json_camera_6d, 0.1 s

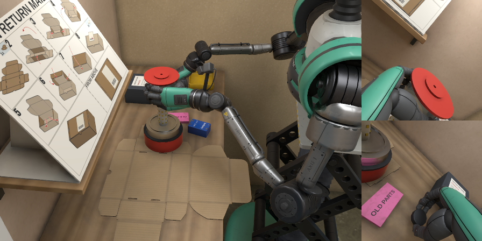R -18 -94 1385, 0 79 62, -100 5 -6, 28, tips 14 25 124, 24 68 126, 6 69 125, -10 42 56, -22 42 51. L -60 -116 1103, -39 -40 83, 92 -24 31, 86, tips 14 4 125, 21 -96 126, 4 -96 125, -13 -96 122, -27 -93 108. Base. Camera 839, 0 -78 -62
{"right": {"position": [-0.018, -0.094, 1.385], "rotation": [0.077, 0.615, -0.785, -0.997, 0.051, -0.058], "gripper": 0.028, "thumb": [0.014, 0.025, 0.124], "index": [0.024, 0.068, 0.126], "middle": [0.006, 0.069, 0.125], "ring": [-0.010, 0.042, 0.056], "little": [-0.022, 0.042, 0.051]}, "left": {"position": [-0.060, -0.116, 1.103], "rotation": [-0.074, -0.887, -0.456, 0.920, -0.237, 0.313], "gripper": 0.086, "thumb": [0.014, 0.004, 0.125], "index": [0.021, -0.096, 0.126], "middle": [0.004, -0.096, 0.125], "ring": [-0.013, -0.096, 0.122], "little": [-0.027, -0.093, 0.108]}, "base": [0.000, 0.000, 0.000]}

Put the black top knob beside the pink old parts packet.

{"right": {"position": [-0.018, -0.079, 1.400], "rotation": [0.076, 0.617, -0.783, -0.997, 0.050, -0.058], "gripper": 0.013, "thumb": [0.016, 0.040, 0.120], "index": [0.023, 0.060, 0.124], "middle": [0.006, 0.063, 0.123], "ring": [-0.010, 0.043, 0.056], "little": [-0.021, 0.041, 0.052]}, "left": {"position": [-0.060, -0.116, 1.103], "rotation": [-0.073, -0.886, -0.458, 0.920, -0.237, 0.312], "gripper": 0.070, "thumb": [0.016, -0.010, 0.127], "index": [0.021, -0.087, 0.127], "middle": [0.004, -0.092, 0.125], "ring": [-0.013, -0.094, 0.122], "little": [-0.027, -0.093, 0.108]}, "base": [0.000, 0.000, 0.000]}
